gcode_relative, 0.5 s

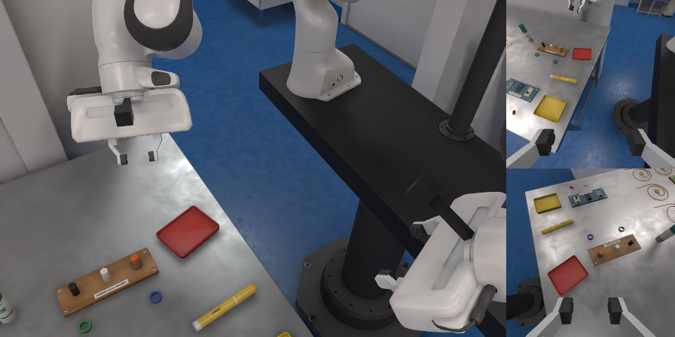R 643 -41 171, 20 63 -75, 95 -30 0, 38. L 404 353 227, 31 -71 -64, -92 -40 0, 80. Camera 720 549 702, -32 -63 -71, -89 46 0

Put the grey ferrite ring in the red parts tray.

T1 G91 G1 X46.4 Y71.9 Z-69.9 A-7.4 B3.3 C-7.0 S38.4
T2 G91 G1 X0.1 Y-0.4 Z0.0
